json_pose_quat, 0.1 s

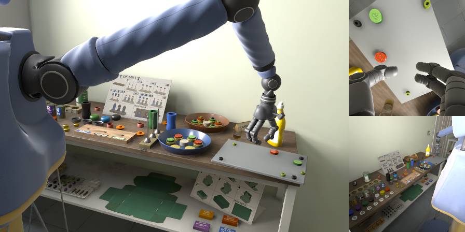R 423 -937 82, 0 2 -100, -62 78 1, 38, tips 0 -31 159, 15 30 160, -15 29 160. Base. Camera -792 -680 577, 94 10 -32, 12 -99 5
{"arm": {"position": [0.423, -0.937, 0.082], "rotation": [0.005, -0.330, 0.944, 0.007], "gripper": 0.038, "thumb": [0.000, -0.031, 0.159], "index": [0.015, 0.030, 0.160], "middle": [-0.015, 0.029, 0.160]}, "base": [0.000, 0.000, 0.000]}

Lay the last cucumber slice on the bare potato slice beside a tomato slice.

{"arm": {"position": [0.409, -0.992, 0.082], "rotation": [0.001, -0.272, 0.962, 0.003]}}
